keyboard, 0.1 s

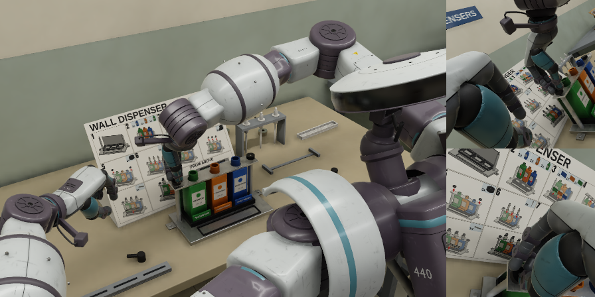R -142 709 1028, -2 100 1, -17 -1 98, 0, tips 11 52 149, 33 65 153, 8 75 154. L -273 657 854, 19 81 55, -27 58 -77, 4, tips 21 -41 153, 24 -76 155, 8 -54 93. Base. Camera 1671, -1 52 85, 100 2 0

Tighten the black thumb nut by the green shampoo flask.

R> e1 z4 thumb -3 -15 5 index 1 10 2 middle 1 9 3
